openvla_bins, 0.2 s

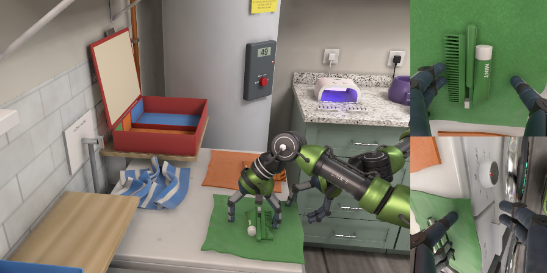R 279 212 1040, -53 74 42, 84 54 12, 62, tips 0 -40 146, 12 39 147, -12 39 147. L 130 221 961, -1 91 42, -99 -6 12, 99, tips 0 59 146, 12 -57 147, -12 -58 147. Base. Camera 628, 1 -91 -42

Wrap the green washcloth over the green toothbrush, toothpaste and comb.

128 128 128 128 128 128 127 128 128 128 128 128 128 128 128 128 123 128 129 128 128 128 200 128 128 128 128 128 128 128 128 128 128 128 128
